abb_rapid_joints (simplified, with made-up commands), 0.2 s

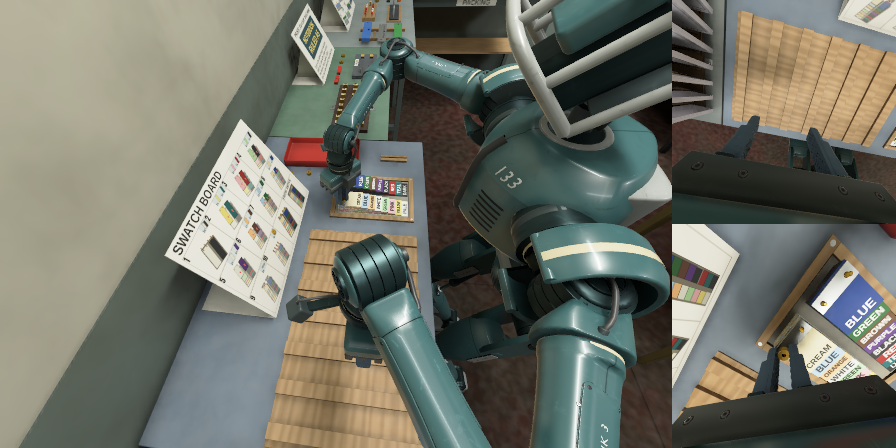R joints 94 42 -105 110 -92 77 -71, 422 -156 853, 0 0 -100, -65 -76 0, 15. L joints 95 72 -69 126 -73 110 57, 329 290 1031, -1 0 -100, -1 -100 0, 66. Torso joints 342. Base. Camera 331 442 1515, 12 -60 -79, -99 -12 -5
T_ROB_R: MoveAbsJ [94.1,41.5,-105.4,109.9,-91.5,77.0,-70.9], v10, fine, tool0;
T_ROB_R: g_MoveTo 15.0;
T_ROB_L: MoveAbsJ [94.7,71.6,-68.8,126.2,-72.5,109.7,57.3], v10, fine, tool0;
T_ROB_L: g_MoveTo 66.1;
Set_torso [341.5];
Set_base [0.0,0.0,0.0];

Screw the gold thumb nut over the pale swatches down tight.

T_ROB_R: MoveAbsJ [93.8,41.6,-105.0,109.9,-91.7,77.2,-61.0], v10, fine, tool0;
T_ROB_R: g_MoveTo 9.7;
Set_base [0.0,-0.1,0.0];
